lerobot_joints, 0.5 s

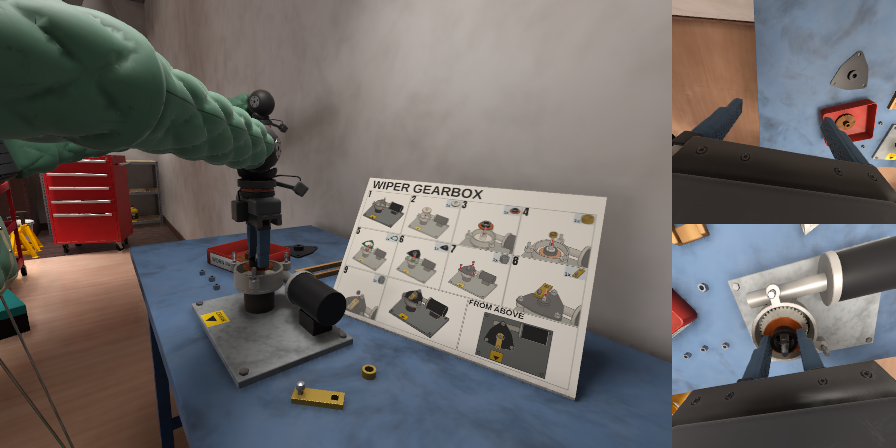R joints 114 60 -112 121 -81 83 -131, 657 -294 975, 0 0 -100, 16 -99 0, 35. L joints 106 48 -91 95 102 -100 48, 809 275 1124, 0 0 -100, 0 -100 0, 110. Torso joints 583. Camera 518 -903 1183, 44 87 -22, 90 -44 3
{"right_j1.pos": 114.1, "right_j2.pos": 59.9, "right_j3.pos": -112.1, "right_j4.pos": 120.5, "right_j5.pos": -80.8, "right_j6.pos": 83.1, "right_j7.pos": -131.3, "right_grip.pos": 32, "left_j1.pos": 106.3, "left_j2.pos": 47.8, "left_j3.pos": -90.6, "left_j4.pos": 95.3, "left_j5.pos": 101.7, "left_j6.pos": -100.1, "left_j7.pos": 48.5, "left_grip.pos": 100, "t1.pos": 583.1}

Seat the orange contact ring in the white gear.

{"right_j1.pos": 114.0, "right_j2.pos": 59.9, "right_j3.pos": -112.2, "right_j4.pos": 120.7, "right_j5.pos": -80.9, "right_j6.pos": 83.0, "right_j7.pos": -131.2, "right_grip.pos": 23, "left_j1.pos": 106.3, "left_j2.pos": 47.8, "left_j3.pos": -90.6, "left_j4.pos": 95.3, "left_j5.pos": 101.7, "left_j6.pos": -100.1, "left_j7.pos": 48.5, "left_grip.pos": 100, "t1.pos": 583.1}
